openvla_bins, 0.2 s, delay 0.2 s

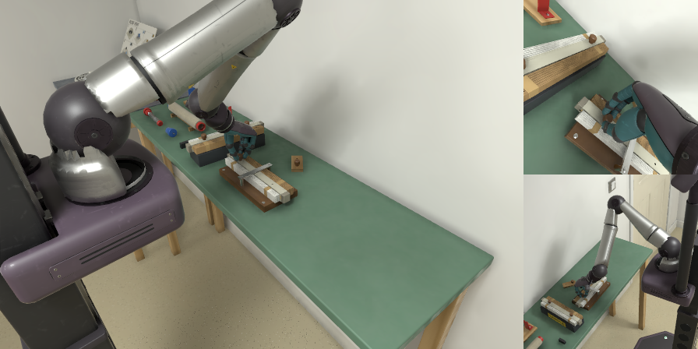R -66 -59 1042, 4 83 56, 70 -43 58, 9, tips 14 32 124, 24 56 125, 6 57 125, -10 43 56, -22 42 51. Base. Camera 594, -5 -83 -56

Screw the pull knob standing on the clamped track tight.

128 128 128 133 196 173 0 128 128 128 128 128 128 128 128 128 128 128 128 128 128 128 128 128 128
